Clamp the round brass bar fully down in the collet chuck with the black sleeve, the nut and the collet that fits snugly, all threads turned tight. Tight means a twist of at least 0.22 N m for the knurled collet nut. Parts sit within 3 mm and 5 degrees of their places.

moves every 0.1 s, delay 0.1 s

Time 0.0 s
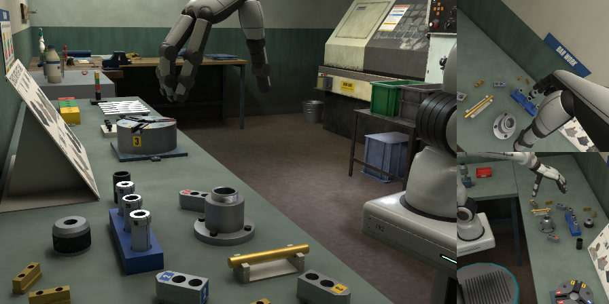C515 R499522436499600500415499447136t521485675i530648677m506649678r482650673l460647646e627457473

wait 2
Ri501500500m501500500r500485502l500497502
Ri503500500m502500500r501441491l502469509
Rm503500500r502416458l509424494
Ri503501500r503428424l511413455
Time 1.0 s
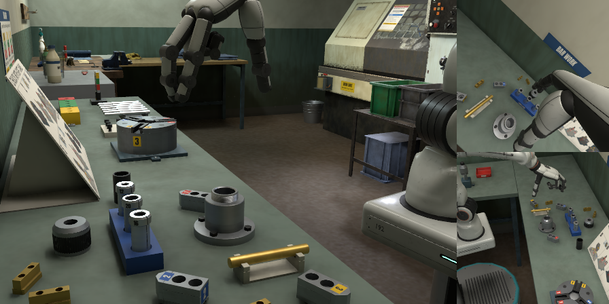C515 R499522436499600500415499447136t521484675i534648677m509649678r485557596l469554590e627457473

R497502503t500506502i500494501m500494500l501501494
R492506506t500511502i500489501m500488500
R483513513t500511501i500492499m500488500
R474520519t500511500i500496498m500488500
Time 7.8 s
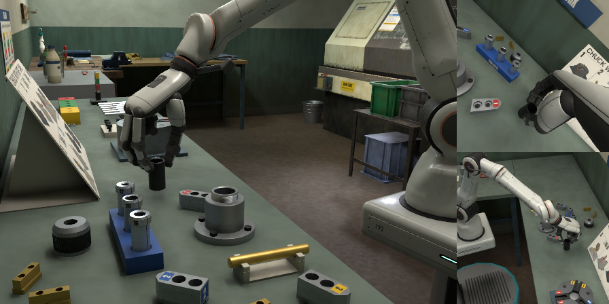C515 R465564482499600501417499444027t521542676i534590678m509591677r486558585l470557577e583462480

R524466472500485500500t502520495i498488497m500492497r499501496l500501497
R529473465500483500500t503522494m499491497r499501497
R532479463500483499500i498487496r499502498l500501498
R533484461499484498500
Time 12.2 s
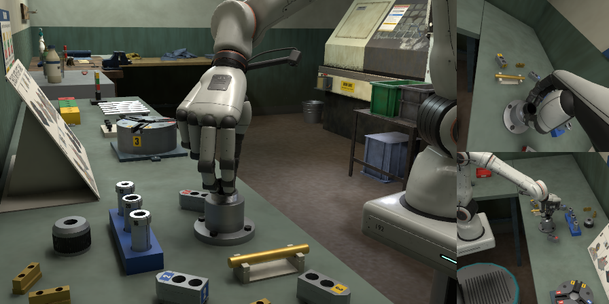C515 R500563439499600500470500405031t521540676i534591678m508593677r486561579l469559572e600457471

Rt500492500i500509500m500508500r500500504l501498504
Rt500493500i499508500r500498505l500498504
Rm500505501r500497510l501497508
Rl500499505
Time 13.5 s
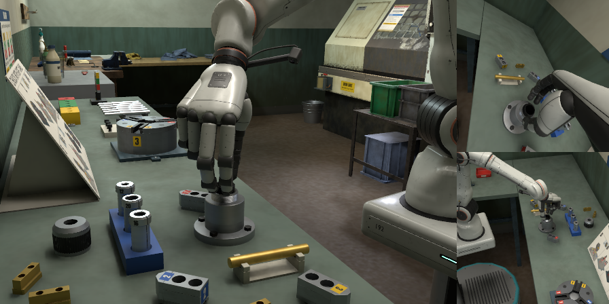C515 R500560439499600500470500405047t521532676i534600678m508601678r486557594l470556584e601457471

R477475478500504500500
R469485471500505500500
R463495467500506500500
R461503465500506501500
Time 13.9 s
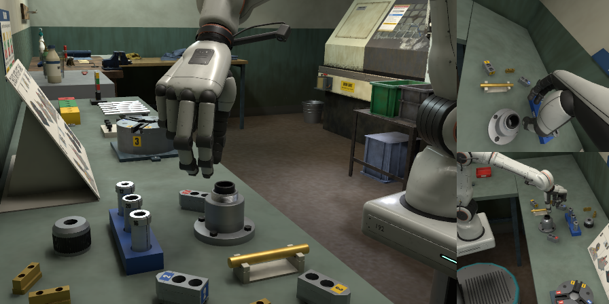C515 R489551429499600501464500407047t521532676i534600678m508601678r486557594l470555584e592458469

R463508465499506501500
R464510467499506501500
R470508473499505502500
R480506482499503502500
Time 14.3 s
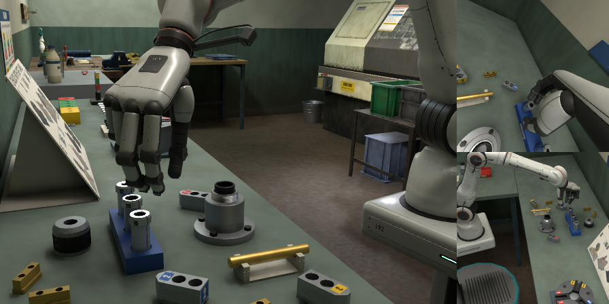C515 R472554414501600501456501410047t521532676i534600678m508601678r486557594l470555584e578464464

R490503491499502502500
R496501497
hold
hold
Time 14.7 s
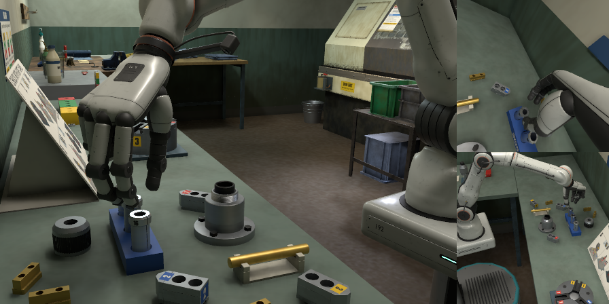C515 R468556410499600501454500411047t521532676i534600678m508601678r486557594l470555584e576465463

R501505501
R500513501
R501519501500500501500
R501519501
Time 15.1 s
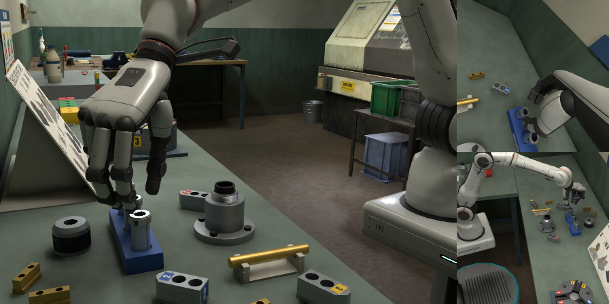C515 R468559410499600500454500411047t521532676i534600678m508601678r486557594l470555584e575465463

R501517500
R501514500
R502507500
R501501501
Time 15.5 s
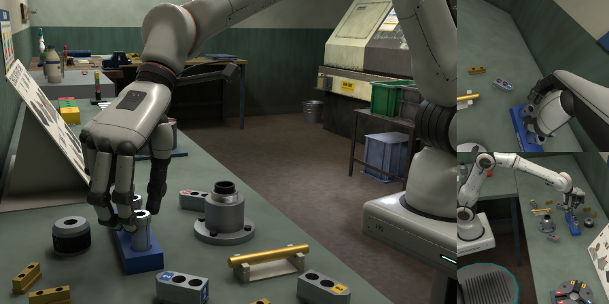C515 R468567410498600501454500411047t521532676i534600678m508601678r486557594l470555584e573466462

hold
hold
Rt501502500i500497500m501497500
Rt501504500i500495500m501495500
Ri500495500m500495500
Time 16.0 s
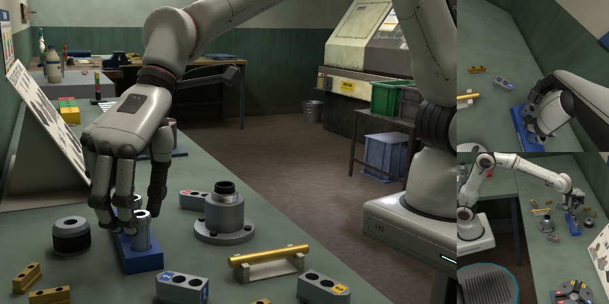C515 R468567410498600501454500411045t521533676i534599678m509599678r486557594l470555584e573466462

Rt500504500i500495500m500494500
Rt500503500i500495500m500494500
Rt500503500i500495500m500494500
Rt500503500i500495500m500494500
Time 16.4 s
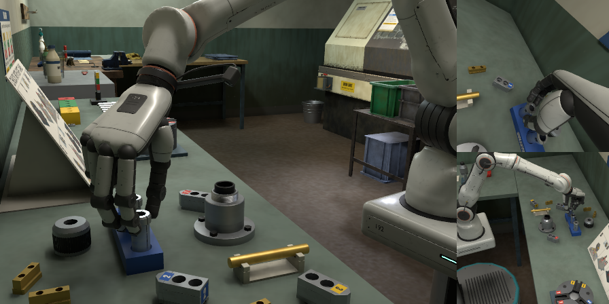C515 R468567410498600501454500411033t522538676i534592678m509592678r486557594l470555584e573466462

Rt500504500i500495500m500494500
Ri500495500m500494500
Ri500498499m500497498
Rt501513497i499495498m499494497r500501497l500501497
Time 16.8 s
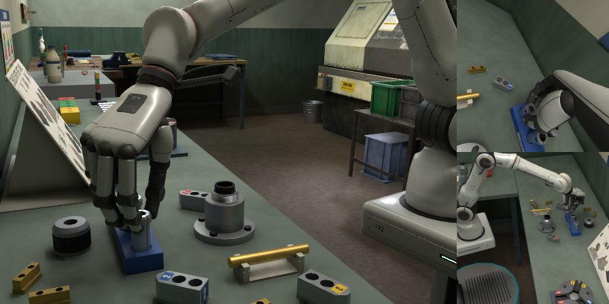C515 R468567410498600500454499411027t522539677i534588678m509587679r486557594l470555584e574466462

Rt502523493i498491497m499491495r500500496l501500496
R501498501t502525492i498489497m499489495r500500496l501501496
R501491500t502525493i498488497m500487495r500500496l501501496
R501484500t500516496i499490497m500490496r500500496l501501496
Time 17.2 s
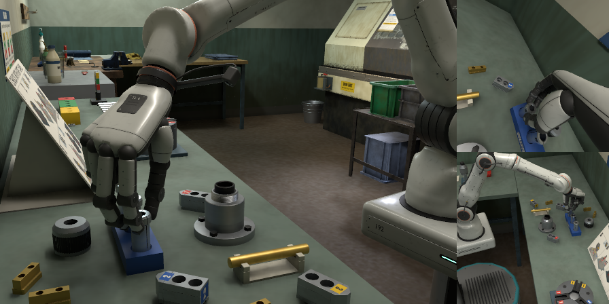C515 R468567410498600501454500411024t522542676i534588678m508587678r486557590l470556580e574466462

R501476501t501518495m500489496r500501496
R503471502500499500500t501521494i498489496m499488495r500501496l500501497
R511468507500494500500t502524493i498488496m499487495r500501496l500501497
R521467513500489500500r499501496l500501497
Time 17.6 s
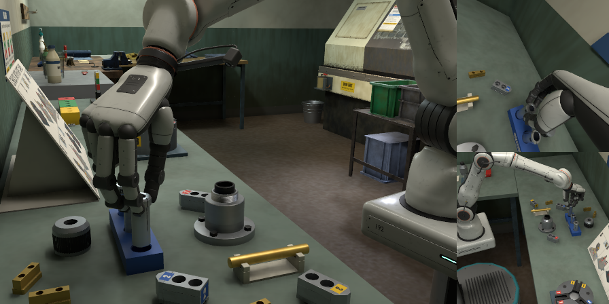C515 R469556411498600500456499410024t522542676i534587678m509587678r486558585l470557576e578464464

R529469518500485499500r499501497l500501497
R533472520500482499500r499501497
R533476521500481499500
R533477523500482498500r500502499l500501499
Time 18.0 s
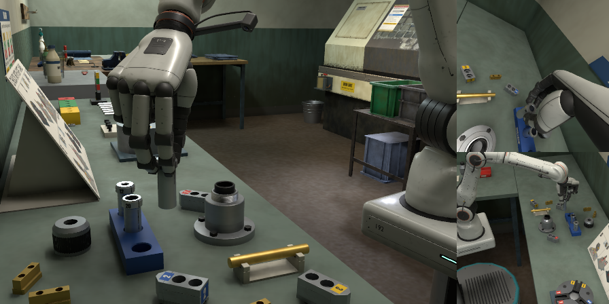C515 R481544418496600500478499402024t522542676i535587678m508586678r486558581l469559573e587460467

R531482525500482498500
R530487527501481498500
R525497531501482497500t501524493r499502499
R520505532501484497500
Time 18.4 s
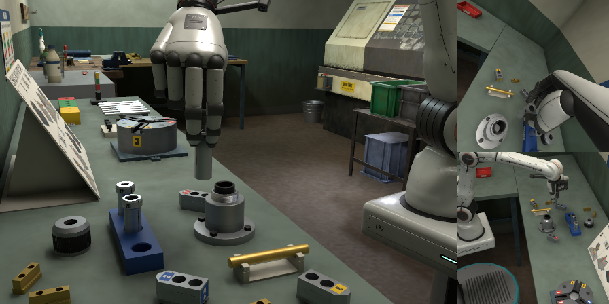C515 R495538429496600499505499400024t522542676i535587678m508586678r486560580l469560572e591459470

R514508526501487497500
R508505516501492498500
R504503508501496498500
R502501504
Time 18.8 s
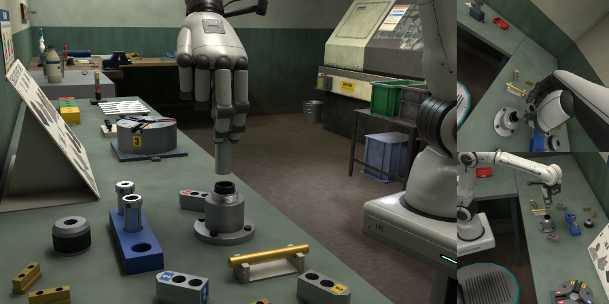C515 R500541438498600499521500402024t521542676i535586678m508587678r485561579l469560572e590459471

hold
hold
R502504500500500500500
R502508500
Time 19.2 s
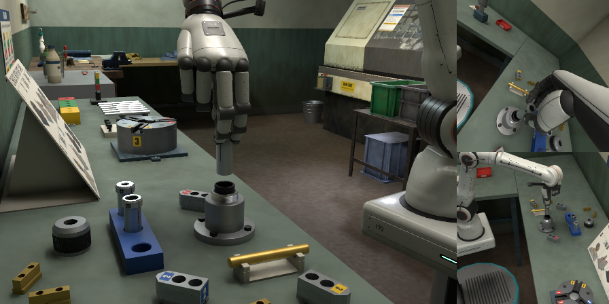C515 R500541439499600500522500402024t521542676i535586678m508587678r485561579l469560572e589459471

R502509500500500501500
R501508500
R501508501
R501508501
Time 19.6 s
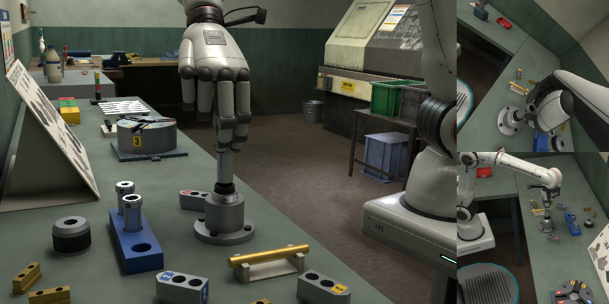C515 R500546439498600500522500402024t521542676i535586678m508587678r485561579l469560572e589459471

R501510500
R501513500
R501515500
R501515501
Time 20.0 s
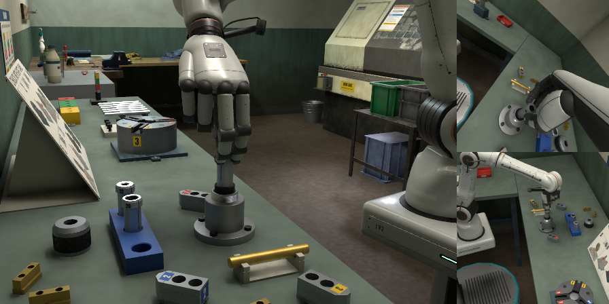C515 R500551439498600500522500402024t521542676i535586678m508587678r485561579l469560572e588460471

R501515500
R501515500
R501513500
R501510501
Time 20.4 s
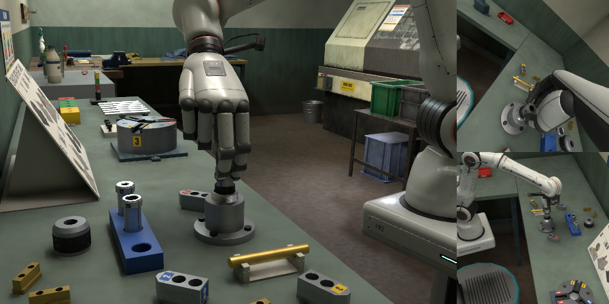C515 R500559439498600500522500402024t521542676i535586678m508587678r485561579l469560572e586460471

R501505501
hold
hold
hold
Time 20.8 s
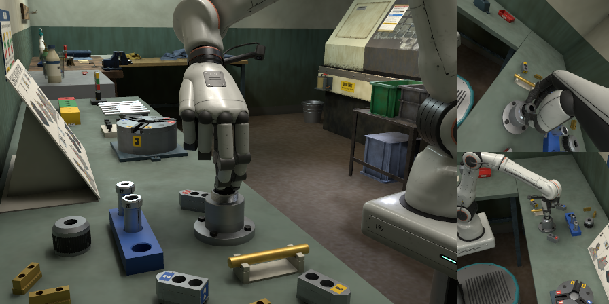C515 R500561439498600500522500402024t521542676i535586678m508587678r485561579l469560572e585461471

Rt501512497i498494498m500493497
Rt501500500i500499500m500499500
Rt500499500i500501500m500501500
R501499500t500499500i500502500m500502500
Rt500499500i500502500m500502500
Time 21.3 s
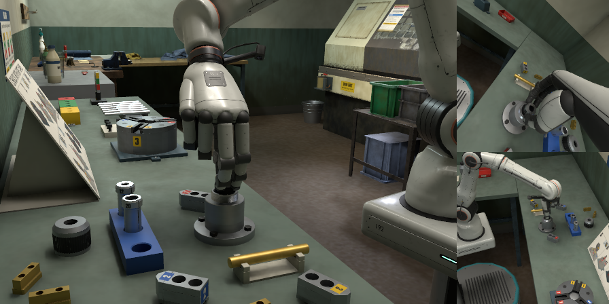C515 R500561439498600500522500402028t521539677i534589678m508589679r485561579l469560572e585461471

Rt500498500i500503500m500503500
Rt500492500i500510500m500511500r500497504l501498504
Rt500491500i500510500m500511499r501496505l500498504
Rt500495500i499508500r500497509l501497508
Rt500500499r500499506l500499505
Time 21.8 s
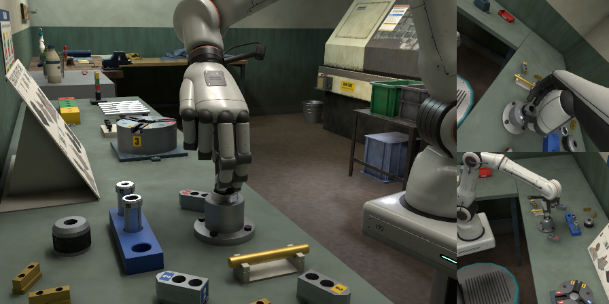C515 R500561439498600500522500402046t521531677i534598678m508599678r486558584l469558576e585461471

Rt500502500m501500500l500500505
Rr500500503l500500502
Rr500500503l501500502
Rr500500503l501500502
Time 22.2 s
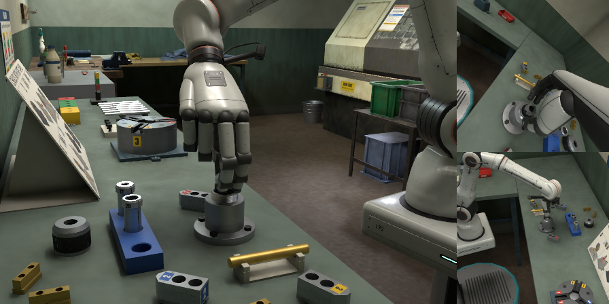C515 R500561439498600500522500402046t521533677i534600678m509600678r486557590l469557581e585461471

Rr500500503l501500502
hold
Rl501499501
R500496500t500505500i500495500m500495500r500500501l501499501
R500490500
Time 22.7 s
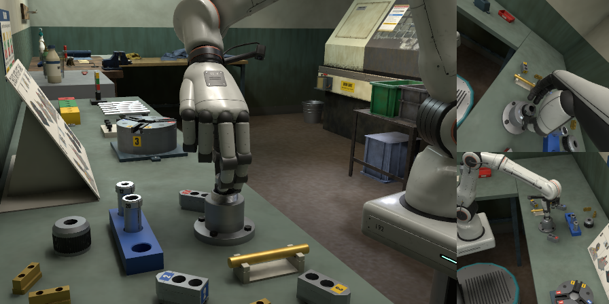C515 R500561439498600500522500402046t521533677i534600678m509600678r486557593l470556584e585461471

R502481497t500505500i500495500m500495500
R505473492500499499500t500502500i500499500m500499500
R508472482500497498500t500509498i500496499m500496499r500500497l500500498
R511477470501496496500t500501500i500499500m500499500r500500499l500499500
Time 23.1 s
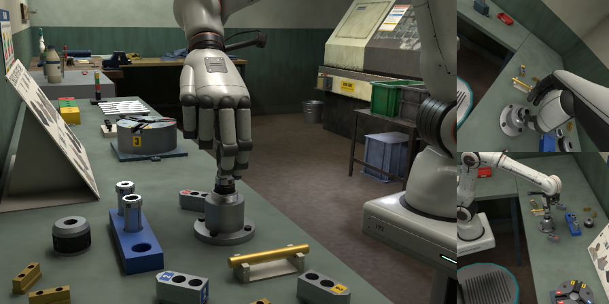C515 R501552436499600500523500403035t522538677i534595678m509595678r486557594l470556584e588460470

R514492463502496495500t500508498i500496499m500496499r500500498l500500499
R515511461502495495500t500497501i500500501m500501501r500500502l500500501
R514525463501495496500
R514531466500496496500
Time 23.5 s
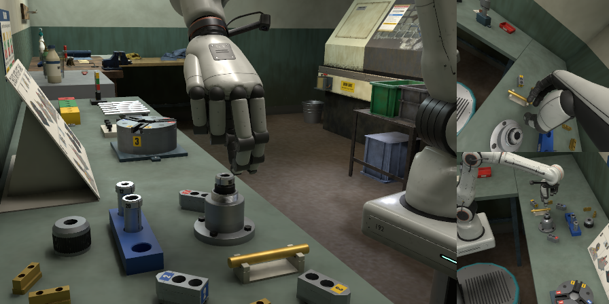C515 R507551420505600503530501405028t522543676i534592678m509592678r486557593l470555584e585461465

R513531468500497496500
R512530471500497497500
R510525476500497498500
R507517485
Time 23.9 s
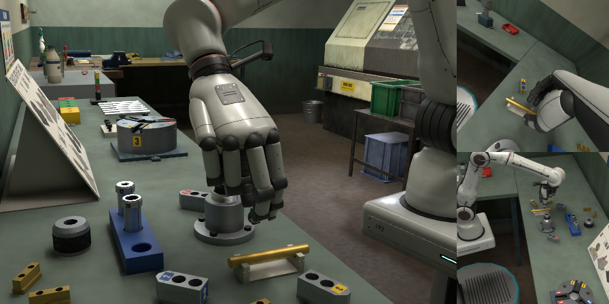C515 R512565406511599505535501406032t522540677i534593678m509593678r486557594l469556584e579464460

R504509492499499499500
hold
hold
hold
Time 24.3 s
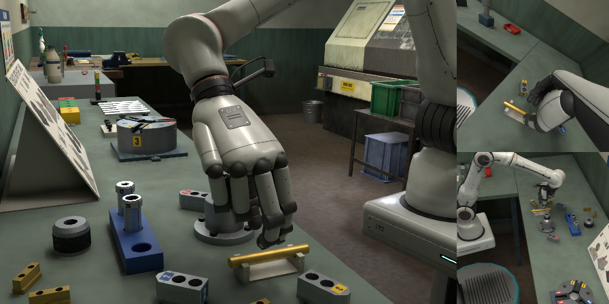C515 R513568403512599505536501407032t522540677i534593678m509593678r486557594l469556584e578464459

hold
hold
R500500501
hold
R500499501
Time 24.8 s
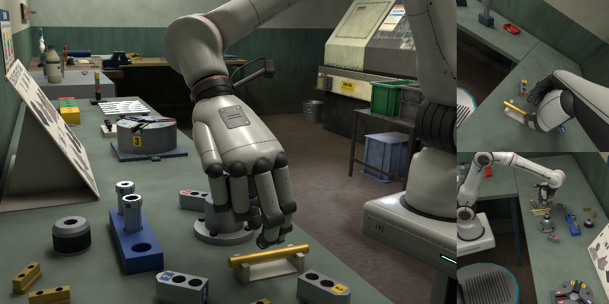C515 R513568403512599505536500407032t522540677i534593678m509593678r486557594l469556584e578464459

hold
hold
R502506501
R503513501
R504518501
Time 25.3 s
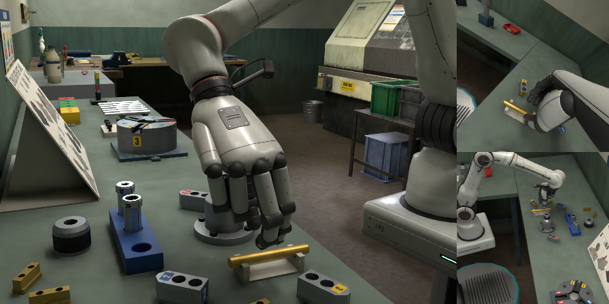C515 R513570403512599505536500407032t522540677i534593678m509593678r486557594l469556584e577465459

R503519501
R503517502
R503513502
R502507501
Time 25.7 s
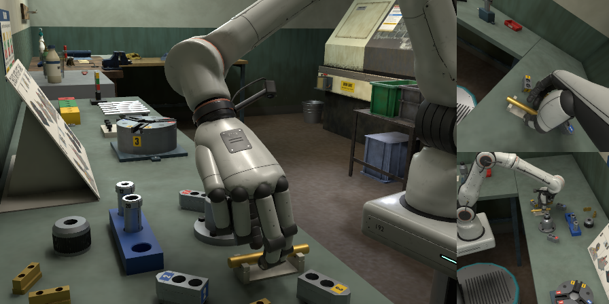C515 R514578404512599505536500407032t522540677i534593678m509593678r486557594l469556584e575466458

R501501501
hold
hold
Rt500503500i500496500m500496500
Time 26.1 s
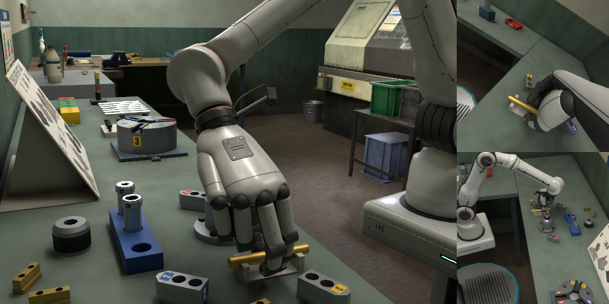C515 R515579404512599505536500407032t522540677i534593678m509593678r486557594l469556584e575466458

Rt500505500i500494500m500494500
Rt500505500i500493500
Rt500504500i500493500m500494500
Rt500504500i500493500m500494500
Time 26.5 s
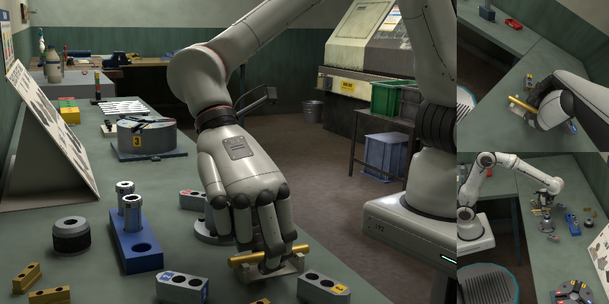C515 R515579404512599505536500407021t522545677i534586679m509588678r486557594l469556584e575466458

Rt500504500i500493499m500494499
Rt499504500i500498499m500494499
Rt499500500m500494500
Rt500502500i500498500m499500500
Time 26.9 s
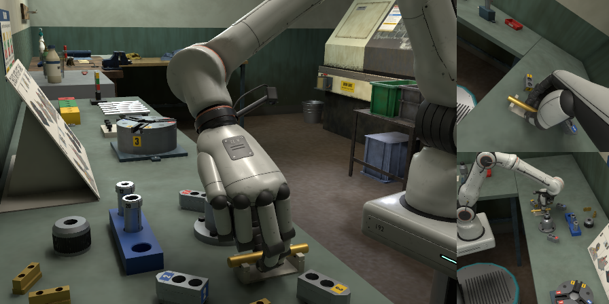C515 R515579404512599505536500407013t522547677i534582678m509581678r486557594l469556584e575466458

Rt501507498i499495499m499499499r500500498l501500499
Rt501513496i499493498m499496497r500500496l501501496
Rt501515495i498492497m500494496r500500496
Rr500500496l501501496
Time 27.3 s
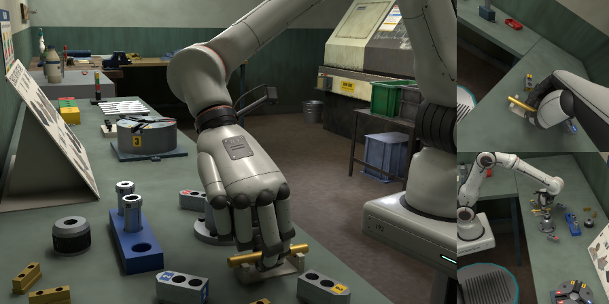C515 R515579404512599505536500407011t522549676i534581678m508581678r486557591l470556582e575466458

R499492500i498491497m500493497r500500496l501501497
R499484500500501501500r500500496l501501497
R498476501501502505500r500501496l500501497
R499472502503504509500r500501496l500500497
